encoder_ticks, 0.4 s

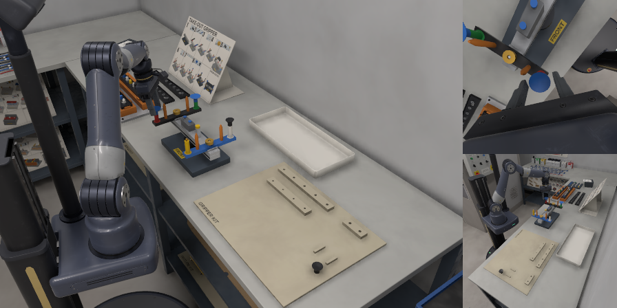R joints -69 36 68 -9 76 97, 274 465 169, 14 -6 -99, -43 -90 0, 53. Torso joints 486. Camera 144 -961 972, 23 77 -59, 95 -30 -3
1262,2463,2818,1944,2917,3148,53,486

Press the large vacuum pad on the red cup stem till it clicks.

1265,2426,2844,1944,2927,3143,53,486
